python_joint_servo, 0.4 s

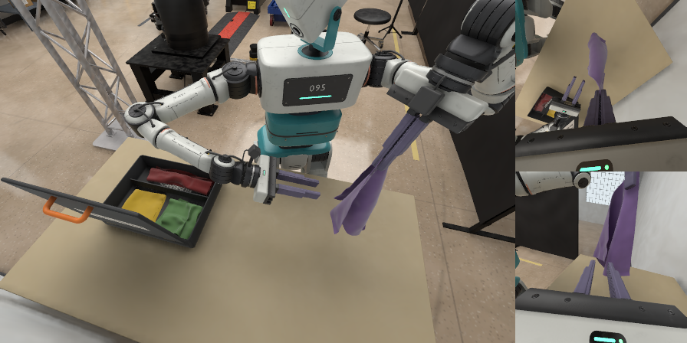R joints 74 69 -85 123 -35 28 -70, 410 -50 237, 17 95 -27, 98 -17 0, 29. L joints 106 20 -57 82 99 -110 -173, 469 46 411, 16 -30 -94, 88 48 -1, 2. Torso joints 394. Base. Camera 746 -230 780, -61 4 -79, 10 99 -2
right.servo_j([1.298, 1.209, -1.476, 2.144, -0.604, 0.491, -1.217])
right.gripper.move(0.029)
left.servo_j([1.847, 0.355, -0.993, 1.424, 1.735, -1.912, -3.011])
left.gripper.move(0.002)
torso.move(0.394)
base.move(0.000, 0.000, 0.000)

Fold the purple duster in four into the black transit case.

right.servo_j([1.342, 1.138, -1.527, 2.154, -0.684, 0.418, -1.127])
left.servo_j([1.846, 0.355, -0.992, 1.424, 1.735, -1.912, -3.013])
left.gripper.move(0.000)
